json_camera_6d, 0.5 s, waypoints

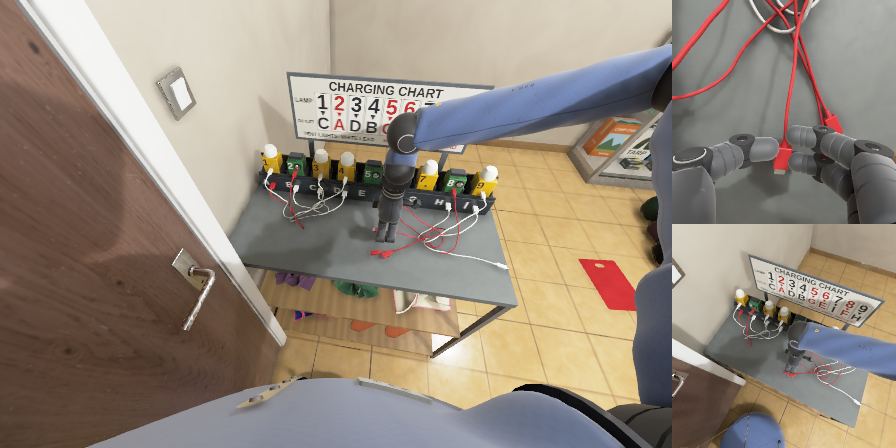R 156 27 830, 0 62 79, -12 78 -61, 8, tips 0 -17 157, 15 11 160, -15 15 160. Base. Camera 709, 0 -62 -79
{"arm": {"position": [0.156, 0.027, 0.830], "rotation": [0.993, 0.092, -0.071, -0.116, 0.781, -0.613], "gripper": 0.008, "thumb": [0.000, -0.017, 0.157], "index": [0.015, 0.011, 0.160], "middle": [-0.015, 0.015, 0.160]}, "base": [0.000, 0.000, 0.000]}

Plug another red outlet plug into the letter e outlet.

{"arm": {"position": [0.119, -0.021, 0.834], "rotation": [0.541, 0.655, -0.528, -0.841, 0.423, -0.337], "gripper": 0.000, "thumb": [0.000, -0.002, 0.149], "index": [0.015, -0.002, 0.153], "middle": [-0.015, 0.001, 0.153]}, "base": [0.000, 0.000, 0.000]}
